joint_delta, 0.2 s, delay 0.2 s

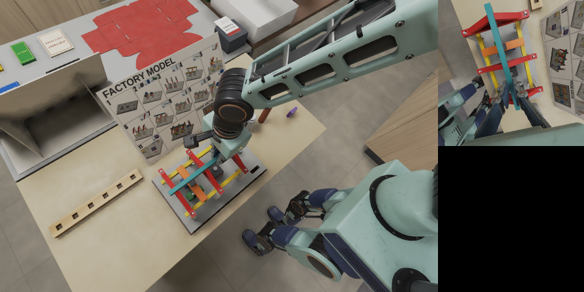R joints -24 30 10 114 -8 37 -52, 406 236 188, 0 0 -100, 100 0 0, 11. Torso joints 455. Base. Camera 283 408 741, 24 -32 -92, -63 -77 10

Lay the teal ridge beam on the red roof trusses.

R499504499500498496501514
